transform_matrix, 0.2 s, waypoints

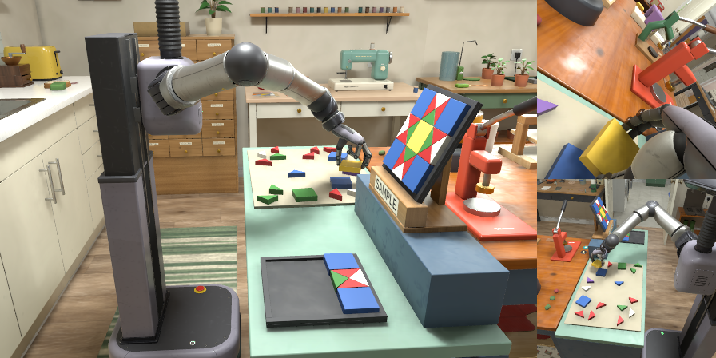R 551 -181 880, 1 0 -100, 92 -38 1, 53, tips 13 6 105, 20 71 106, 5 71 105, -9 36 47. Base. Camera 251 -1303 1269, 6 93 -36, 100 -6 0
matrix: 0.381 0.925 0.008 0.551 0.925 -0.381 0.001 -0.181 0.004 0.007 -1.000 0.880; gripper: 0.053; thumb: 0.013 0.006 0.105; index: 0.020 0.071 0.106; middle: 0.005 0.071 0.105; ring: -0.009 0.036 0.047
base: 0.000 0.000 0.000

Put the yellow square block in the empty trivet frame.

matrix: 0.483 0.876 0.000 0.505 0.876 -0.483 -0.003 -0.246 -0.003 0.001 -1.000 0.879; gripper: 0.038; thumb: 0.013 0.017 0.104; index: 0.019 0.067 0.106; middle: 0.005 0.064 0.104; ring: -0.009 0.037 0.047
base: 0.000 0.000 -0.001
